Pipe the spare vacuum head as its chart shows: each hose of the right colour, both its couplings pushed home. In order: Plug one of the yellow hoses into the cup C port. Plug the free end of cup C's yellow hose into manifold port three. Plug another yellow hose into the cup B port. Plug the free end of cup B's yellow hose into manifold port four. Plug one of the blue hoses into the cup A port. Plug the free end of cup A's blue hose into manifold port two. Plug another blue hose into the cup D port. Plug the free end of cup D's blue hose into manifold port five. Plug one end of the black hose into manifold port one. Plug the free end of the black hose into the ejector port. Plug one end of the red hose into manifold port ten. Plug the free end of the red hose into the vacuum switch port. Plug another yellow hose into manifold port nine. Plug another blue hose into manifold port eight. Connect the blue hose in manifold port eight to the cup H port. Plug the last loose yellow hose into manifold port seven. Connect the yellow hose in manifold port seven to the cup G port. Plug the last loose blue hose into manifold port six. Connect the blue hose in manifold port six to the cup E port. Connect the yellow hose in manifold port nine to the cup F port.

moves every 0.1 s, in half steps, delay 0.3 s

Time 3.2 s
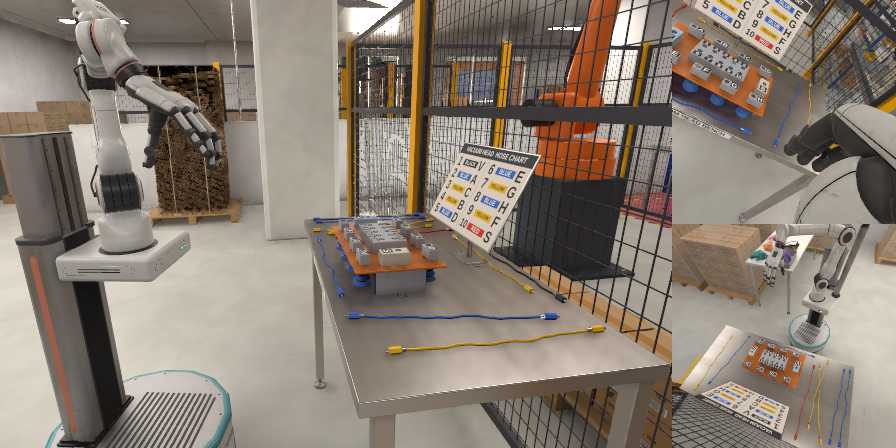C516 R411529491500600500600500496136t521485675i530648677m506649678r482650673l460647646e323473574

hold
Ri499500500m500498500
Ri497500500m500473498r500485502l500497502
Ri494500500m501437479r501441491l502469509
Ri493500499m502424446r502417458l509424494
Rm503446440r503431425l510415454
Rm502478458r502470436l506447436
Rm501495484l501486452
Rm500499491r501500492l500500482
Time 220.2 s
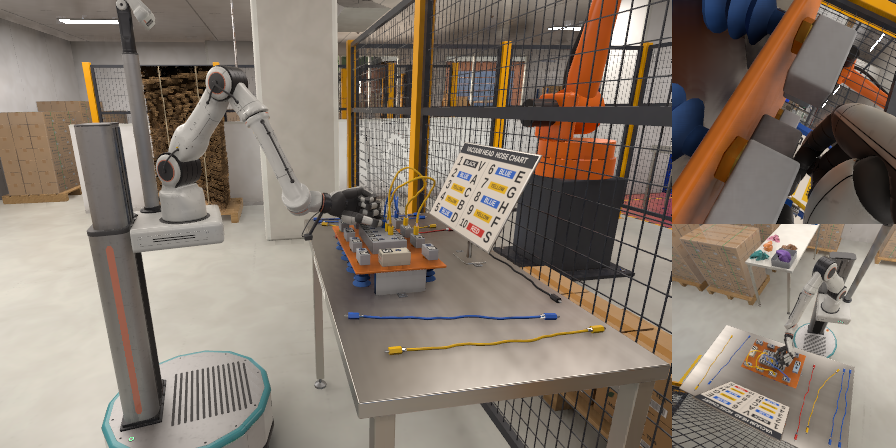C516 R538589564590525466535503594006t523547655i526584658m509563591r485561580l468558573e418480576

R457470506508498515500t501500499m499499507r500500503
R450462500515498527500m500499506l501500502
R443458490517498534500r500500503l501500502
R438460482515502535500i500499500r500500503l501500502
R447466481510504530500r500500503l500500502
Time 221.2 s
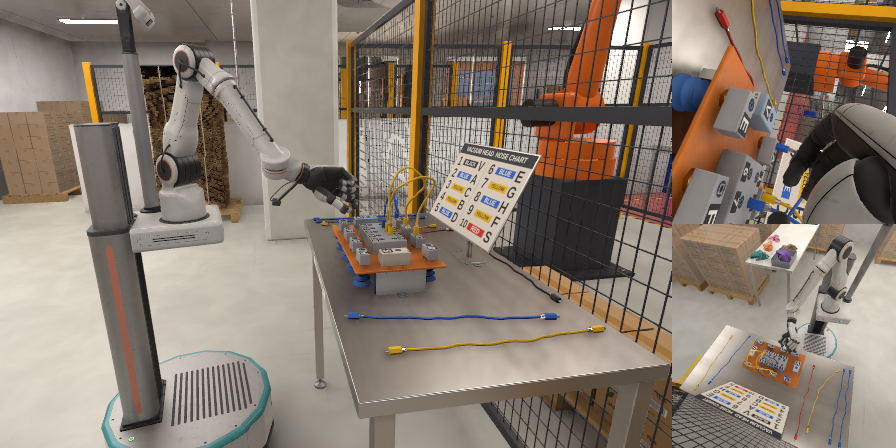C516 R515578563577557472535500594017t524540655i525593657m509562605r486558593l469556584e392465584

hold
hold
B500498500
B500493500
B500485500
B501476500
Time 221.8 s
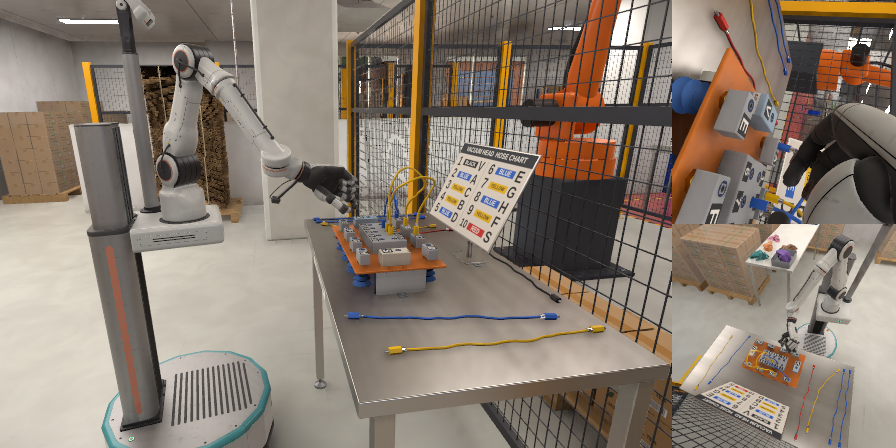C516 R515578563577558471535500594017t524540655i525593657m509562605r486557593l470555585e392465583

B501468500
B501461500
B501454500
B501449500
B501444500
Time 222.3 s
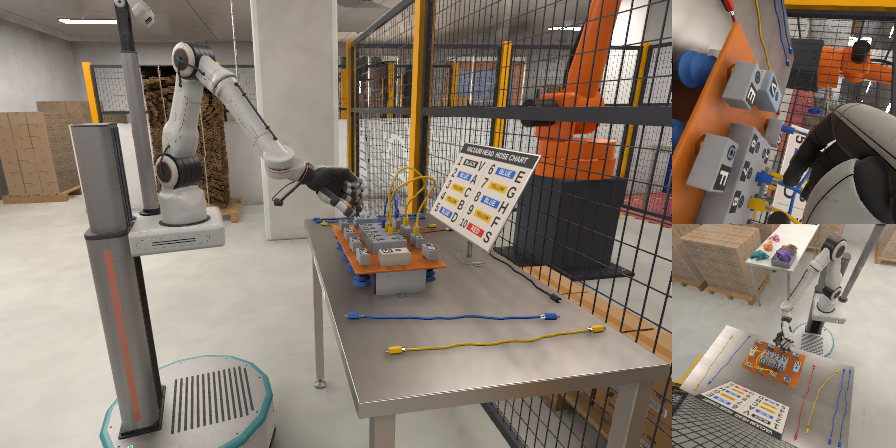C516 R520578550577557471535500594017t524540655i525593657m509562605r486557593l470555585e397465570

B502438500
B502436500
B502432500
B501431500
B502429500
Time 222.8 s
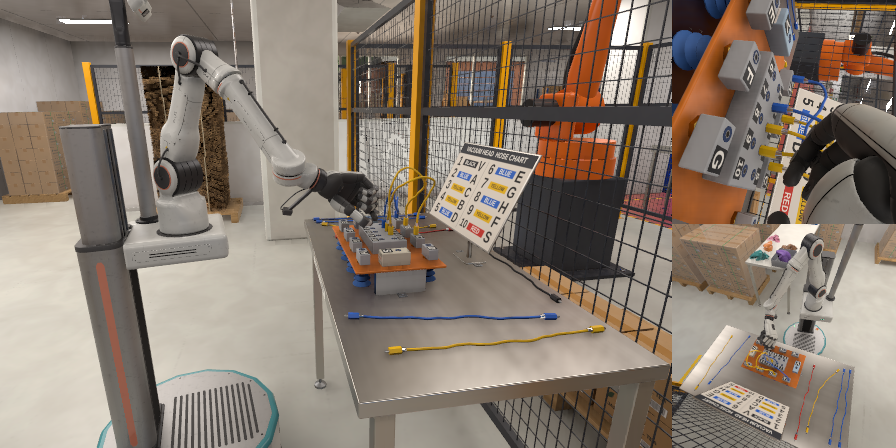C516 R530578524577558471535500594017t524540655i525593657m509562605r486557593l470555585e406465547

B502429500
B502431499
B501433499
B501436500
B502438500
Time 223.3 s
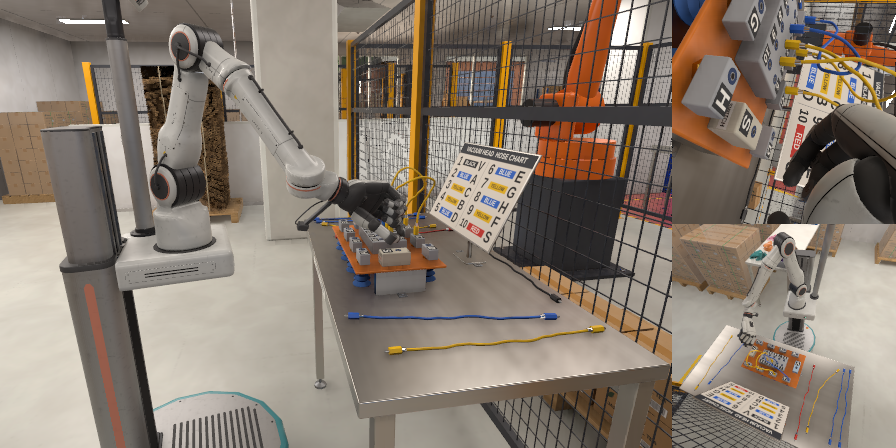C516 R545578484576558471535500594017t524540655i525593657m509562605r486557593l470555585e422465504

B502443500
B501449500
B501455500
B501463500
B501470500
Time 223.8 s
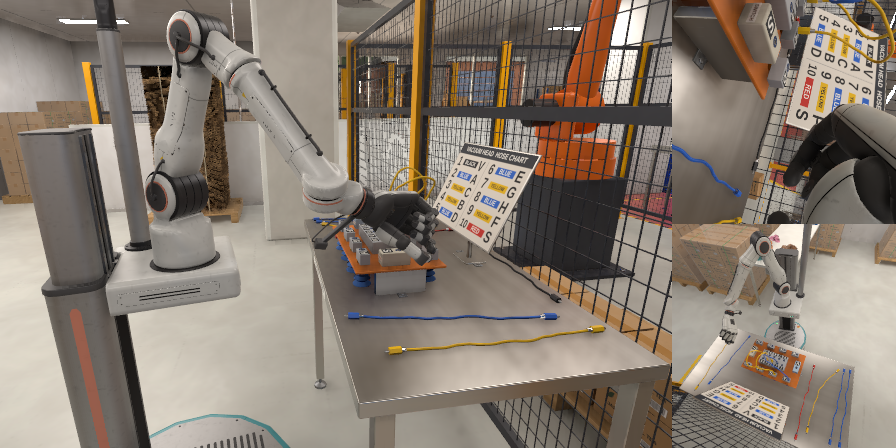C516 R556578453576558471535500594017t524540655i525593657m509562605r486557593l470555585e433465474

B501477500
B500485500
B500493500
hold
hold
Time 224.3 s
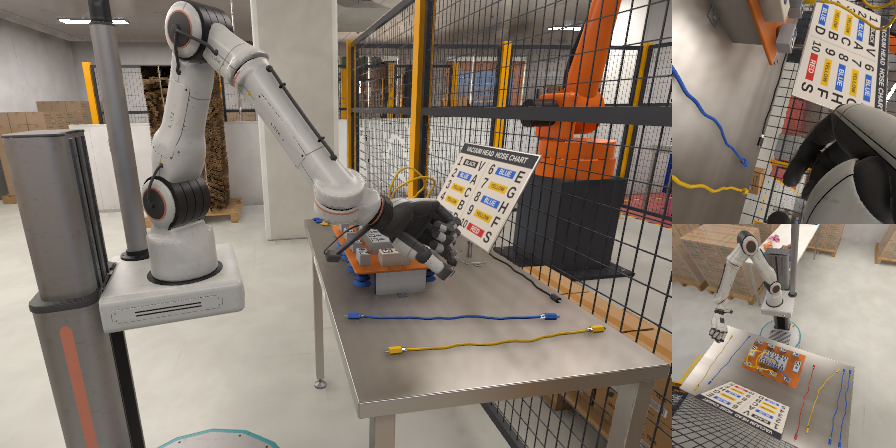C516 R561578440576558471535500594017t524540655i525593657m509562605r486557593l470555585e438465461

hold
hold
R487504509504496507500
R474510520508492517500
R461514528511488526500
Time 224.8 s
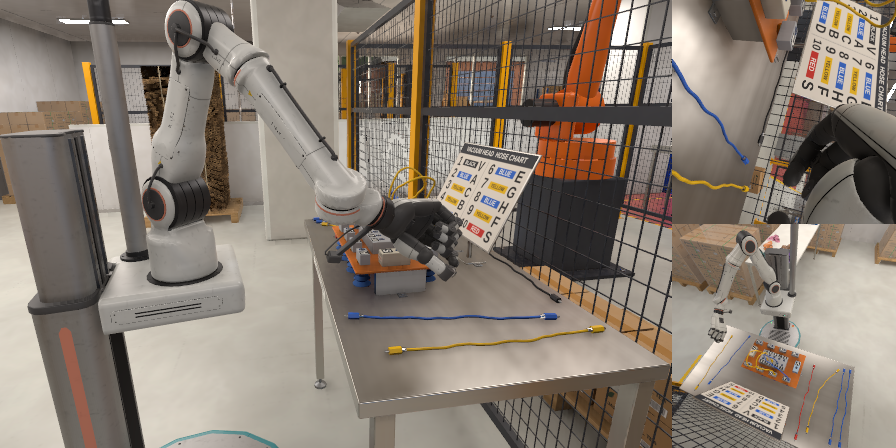C516 R561578439576558471535500594017t524540655i525593657m509562605r486557593l470555585e438465460

R452520538515484535500
R441526546518482545500
R434530550518482553500
R431534551514482560500
R433538552513482564500
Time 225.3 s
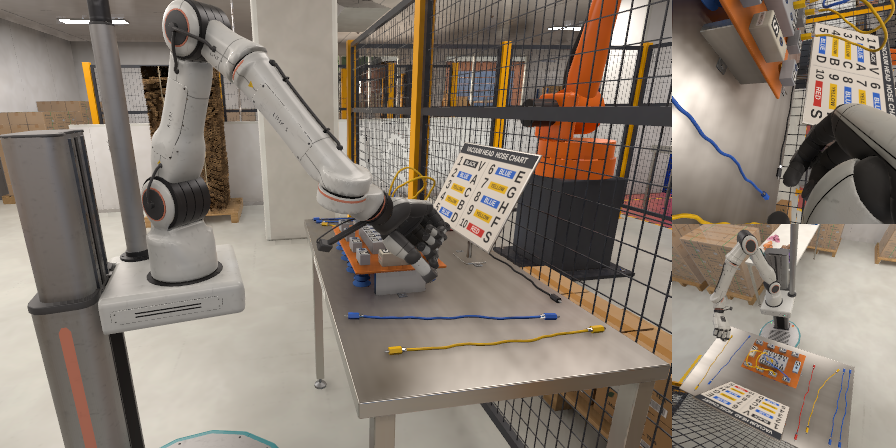C516 R549584449561578488523497597017t524540655i525593657m509562605r486557594l470555585e438464460

R434544550510484567500
R437550546506484568500
R445556539502486565500
R456560529501488561500
R470554518499490548500
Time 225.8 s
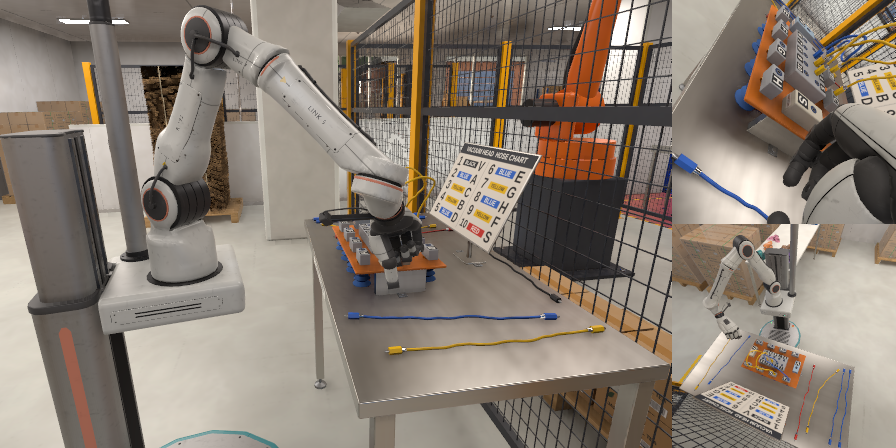C516 R531595461515599502511496599017t524540655i525593657m509562605r486557594l470555585e446468459

R481542509497494532500
R488522505499498516500
hold
hold
R488512505
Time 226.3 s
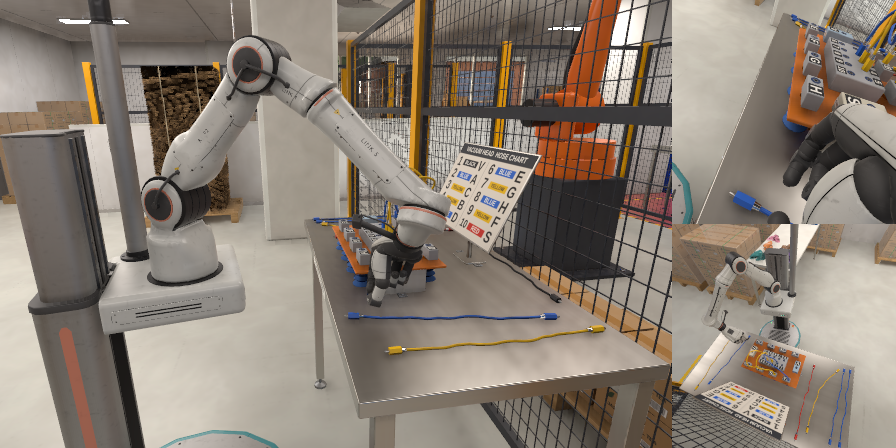C516 R519608467470595501502500600017t524540655i525593657m509562605r486557594l470555585e467482456

R479530507500504500500
R471540506
R471540506501502498500
R476538506499502498500
R482534505
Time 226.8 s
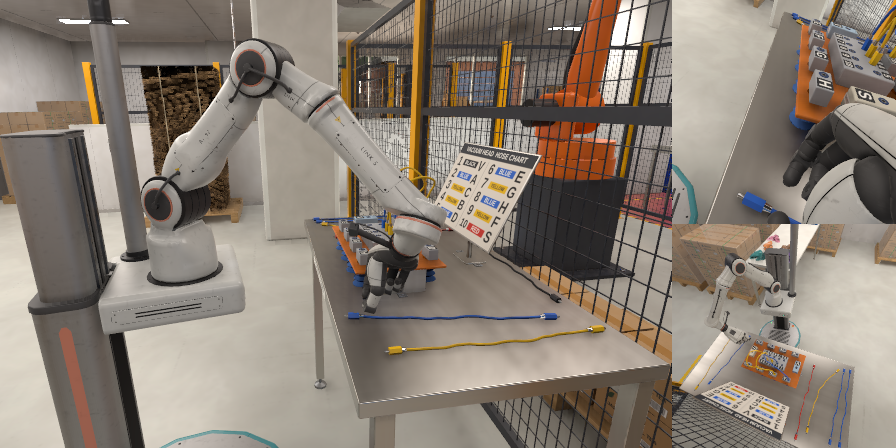C516 R516614468470595502504500600017t524540655i525593657m509562605r486557594l470555585e468482456

R487528502
R489520501
R494510500
R496504501500500500500
Ri499501501
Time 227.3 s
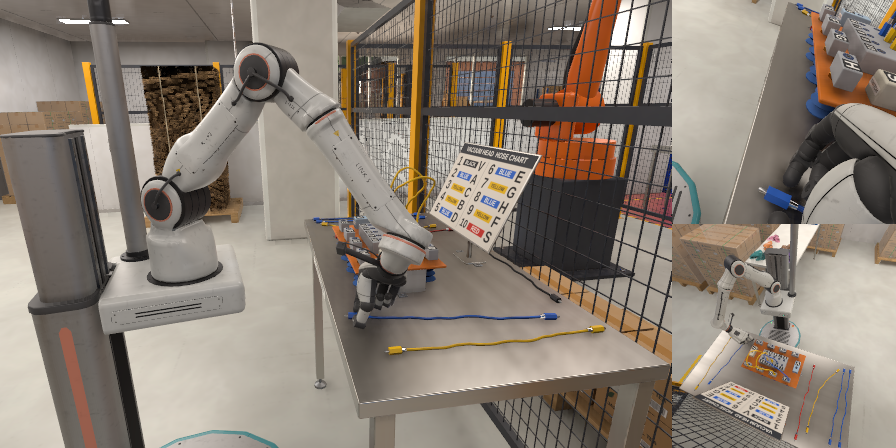C516 R512622469471596501505500600016t524540654i525593656m509562605r486557594l470555585e470484455

hold
hold
Rt500500501
R498500499i499502501
hold
Ri499502501
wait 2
Rt500504501i500496501
Rt500504500
Rt500504500i501495500
Ri501495500
Rt500502500i501495500
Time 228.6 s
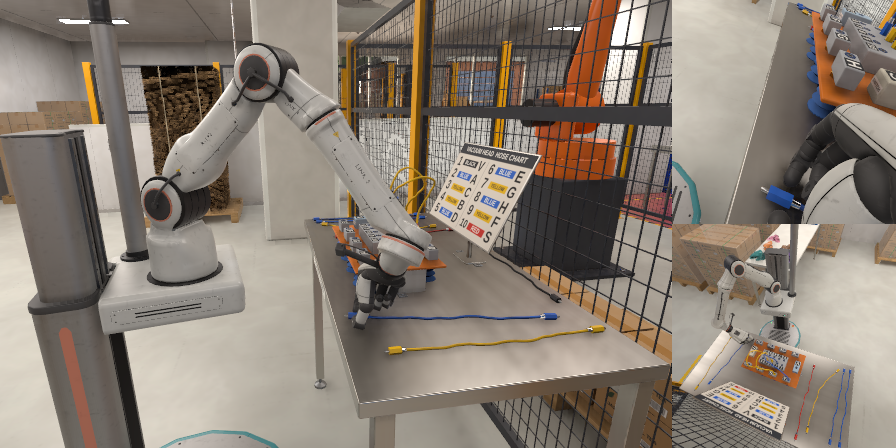C516 R511622469471596502505500600013t525542655i524591656m509562605r486557594l470555585e470484455

Rt500502500i500496500
Rt500503500i500496500
Ri500496500
Rt499503501i500496501
Rt499503501i500499501
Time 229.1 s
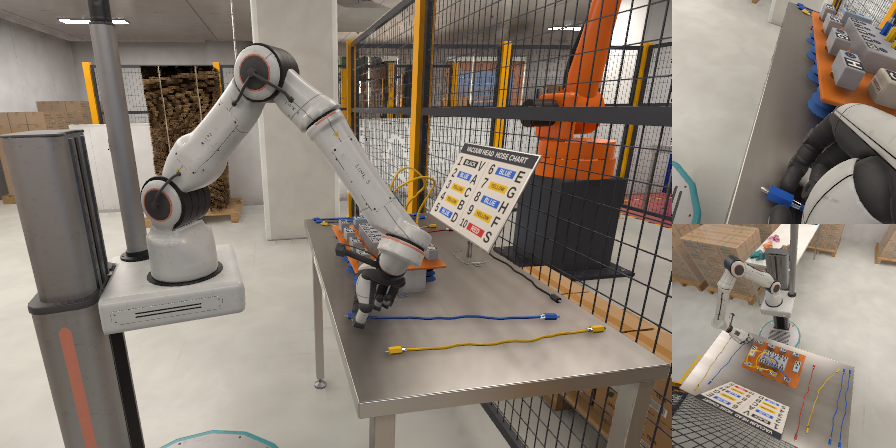C516 R511622469471596501505500600005t525547654i526584656m509562605r486557594l470555585e470484455

Rt500500499i500499500
Rt500502498i500497498m500500497r500500497l500501498
R498502501m500499495r500500496l501500496
Rt500504499i501496498r500500496l501500496
Rm500500495r500500496l501501496
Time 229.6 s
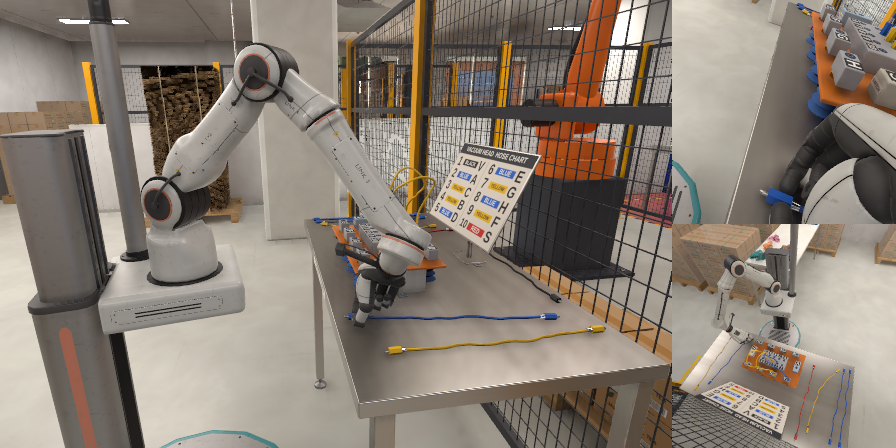C516 R511622469471596501505500600002t525549655i526582657m509562605r486557594l470555585e469484455

Rr500501496
Ri500497499m500501497l500501498
R498496499r500501499
R498492499m500500501r500500501l500500501
R498486499i501496499m500500503r500500502l500500502
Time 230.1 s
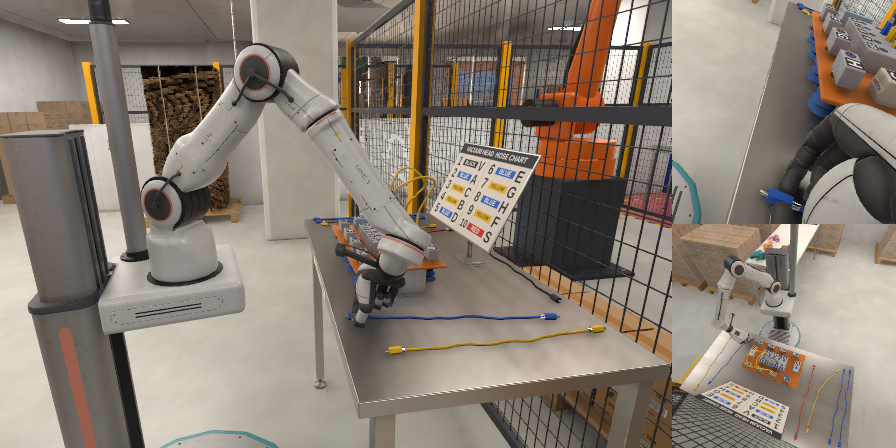C516 R511622469471596501505500600001t525549654i526581656m509562597r486558587l470557579e470484455

R498484501
R498478499502500499500t501504499i501496499m500500501
R497474497504498495500m500500499r500500499l501500499
R492460491507494490500t501505499i501495498m500500498r500501498l501500498
R488444484513492483500t501506498i501494497m500500497r500501497l500501497
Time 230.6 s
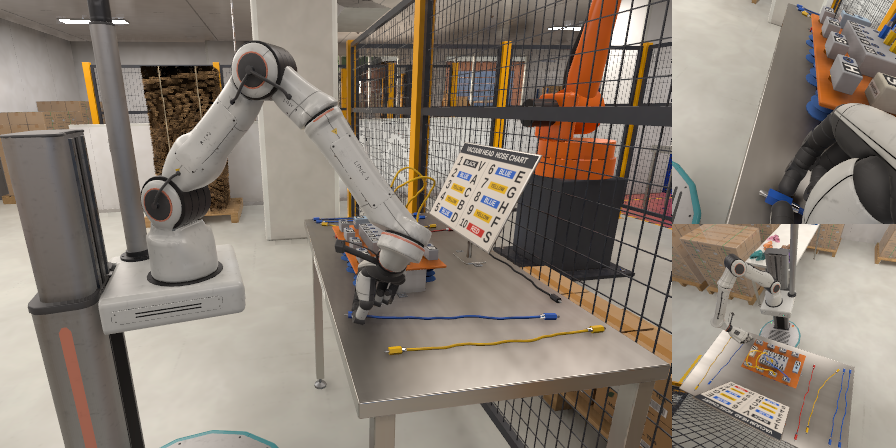C516 R511620469471596502505500600000t525550654i526579656m509562599r486558588l469557580e468482455

R482424470517488476500t501507498i501493497m500500497l500501498
R473408455519486470500t501508497r499500498
R464398444519486468500t501509496i501492496
R460398437515486469500i501491496
R459400432513486470500t501510496i501490495
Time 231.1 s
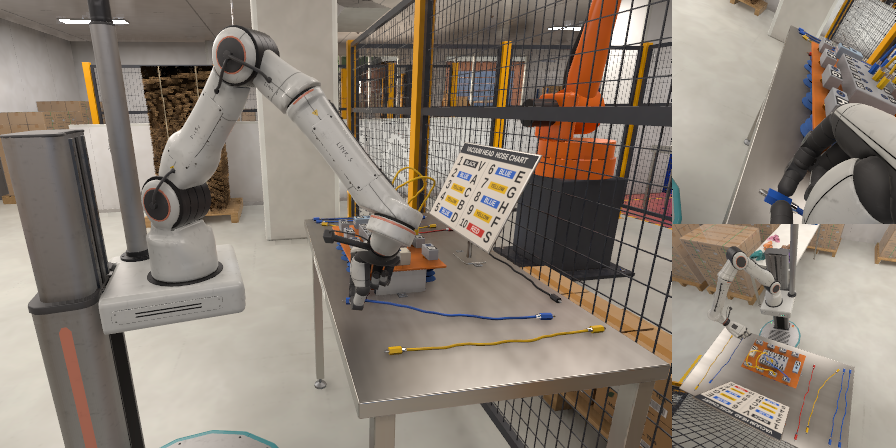C516 R509605464487599510497489599000t525551655i527579657m510562596r486559585l469558577e454473454

R456402429511488470500t501511495m500500501
R454406429506490471500i502489494r500500501
R454408429502490470500t501512495
R453410431500490471500t501512494i502488493
R452408428499492468500
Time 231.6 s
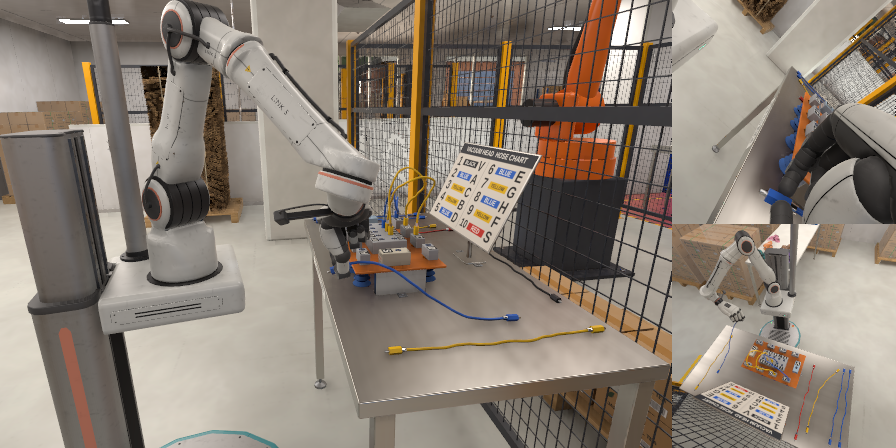C516 R501577447517596523480481596000t525551655i526579657m510562596r485559585l469558577e432464456

R453410432496494470500t502514493i503487492m499501499r500501499
R457414438494496471500
R467422447494498471500
R476434460494500476500t501515493i502485492m500500499r500500499l501500499
R492448477495504480500t501516492i502485491
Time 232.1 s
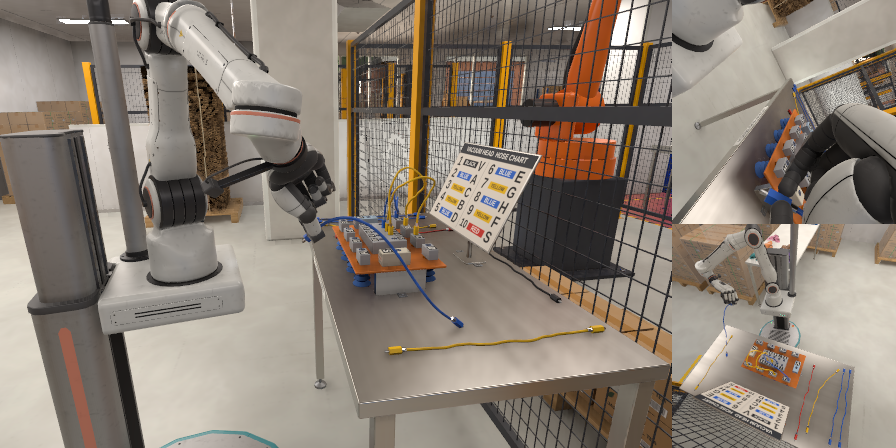C516 R491554430542587524470488595000t525551655i526579657m509562596r486559585l469558577e421461461

R510458494494506484500
R532472513497510489500t502517491i503484490m500500499r500501499l500500499
R551484533500514494500m500500498r500501498
R566500552503514497500t503518491i504483490m500501497r500501497l500501498
R580514571505516497500t503519490
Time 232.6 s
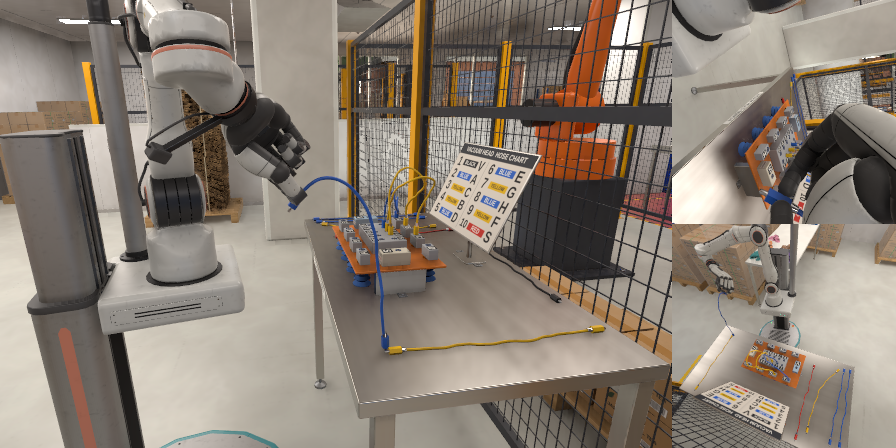C516 R489536421563576518472501596000t525551655i526579657m509563594r486559584l470558576e414459468

R585526580505516495500i504482489
R584534586506514493500t503520490
R579540589507512491500t503520489i504481488
R576542590507512490500t503521489
R574542592505512489500t503521488i505480487r499501499
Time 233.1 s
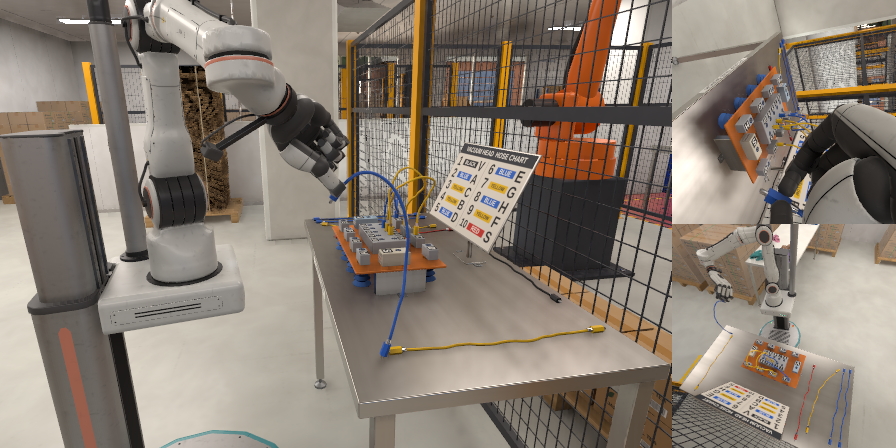C516 R506538435566574511484499599000t525551655i526579657m509564591r486560581l469559574e412459473

R571544593505512489500
R569544594503510488500t503523488i505479487m500500499l501500499
R568544596504510487500
R566542598503512488500t503524487i505478486m500500499
R563542599501512490500
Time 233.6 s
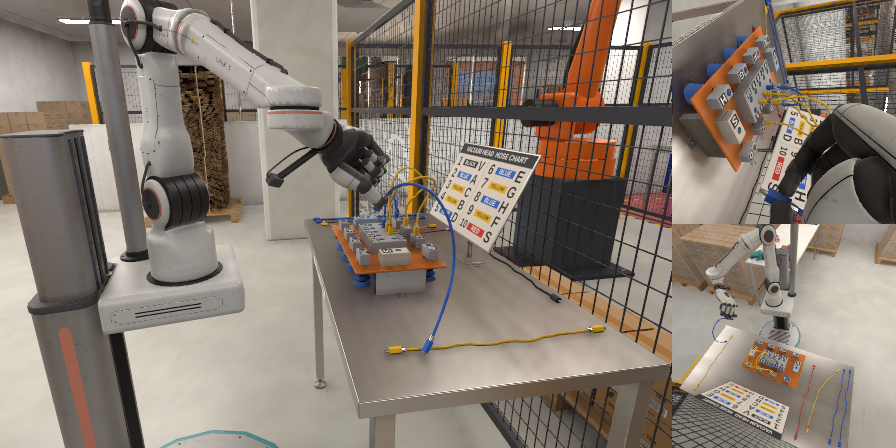C516 R530551462572569506497495600000t525551655i526579657m509564591r485560581l469559574e411459475

R562542603499512489500
R560542602498514491500
R554538596498512493500t503524486m500500499r500501499l500501499
R544532585497510495500
R534526570497508495500
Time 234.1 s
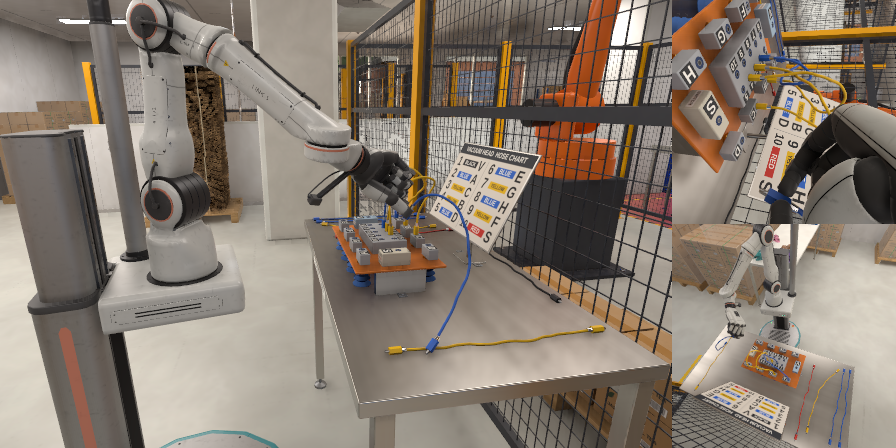C516 R547561485577564497507496600000t525552655i526579657m509564590r485560581l469559573e416459473

R525518553497506497500
R514510533499504498500
hold
R499500502
Rt502520489i504481489m500501499r500501499
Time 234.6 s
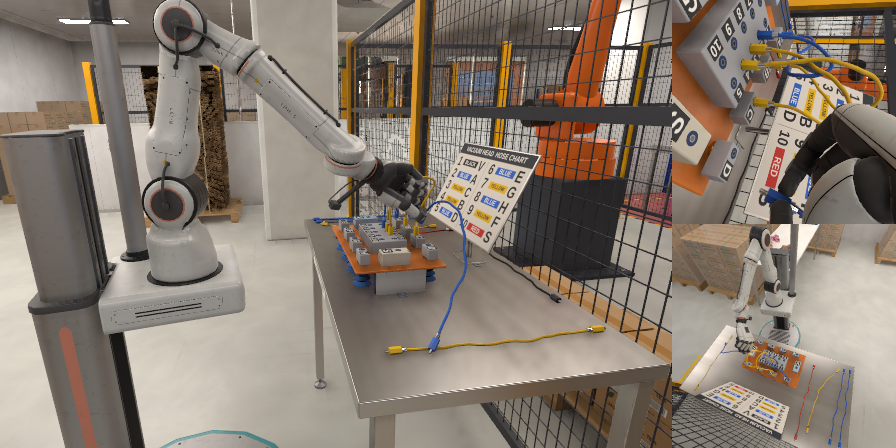C516 R559570506577562485519501598000t525552655i526579657m509564589r486561580l469560572e427460476

Rt502516491i503485491m500501498r500501497l500501498
Rt501512494i502489494
Rr500500499l501500500
R499500498m500500501l501499501
hold
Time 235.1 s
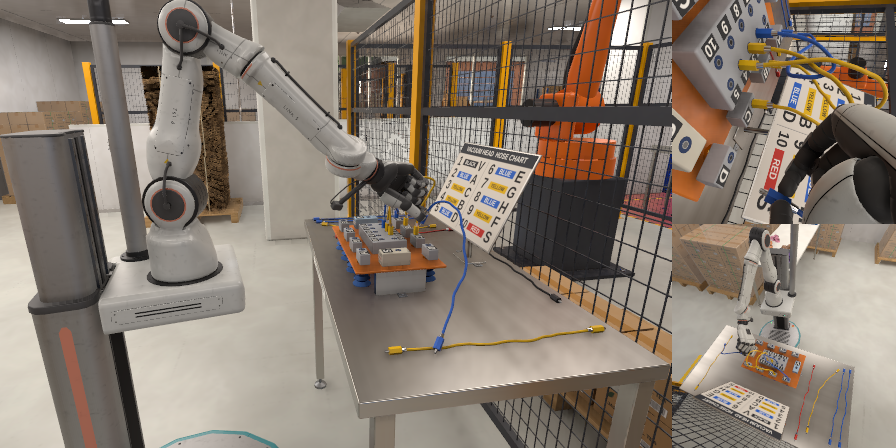C516 R559570507577562485519500598000t525551655i526579657m509565588r486562578l468560571e428461476

hold
hold
R501502504498494493500
R504506509498486487500r499500501l501500501
R505512518496476478500t502514493i503487493
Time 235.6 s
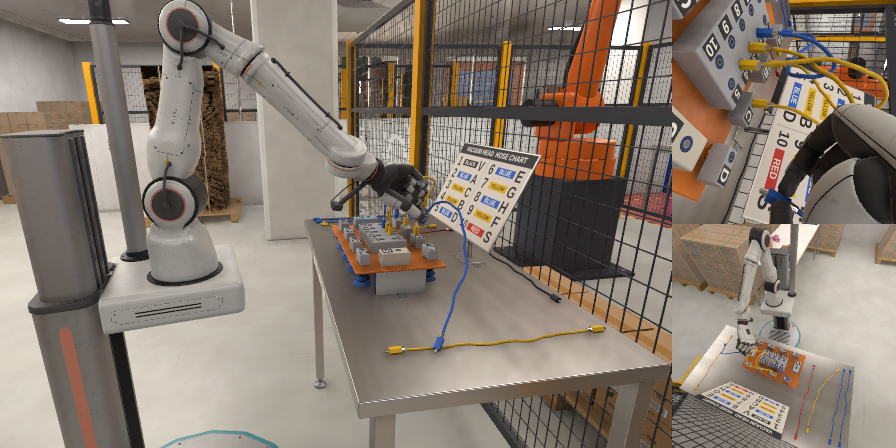C516 R559571507577562485519500598000t525551655i526579657m509565588r486562578l468560571e428461476

R507516525496470470500t501512494i502489494
R513524529495468465500t501514493i502487493
R516530532493466465500t501516491i502485491
R516534532496472472500t502519490i504483490
R513538529497480480500t502521488i504481488
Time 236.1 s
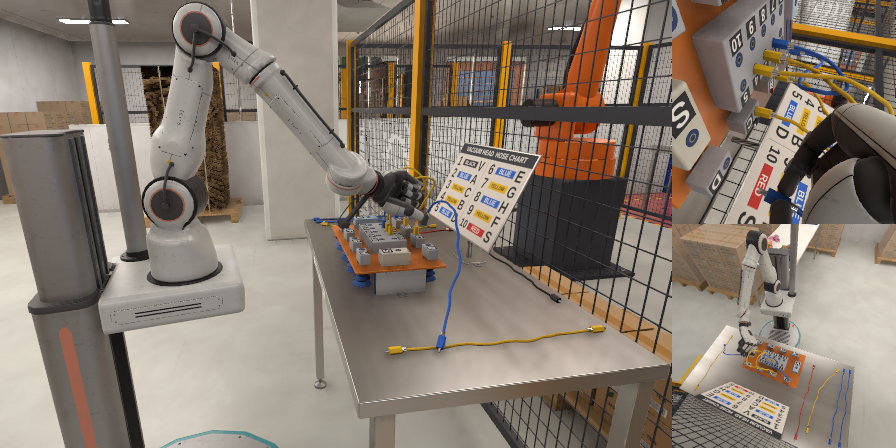C516 R562573513590543502497502600000t525551655i526579657m509565588r485561579l469560572e439463476

R507536519499488489500t502520489
R504528509t502518490i504483490r500500499
R499514504t502516492i503485492
Rt501513493i502488493l500500499
R496498499
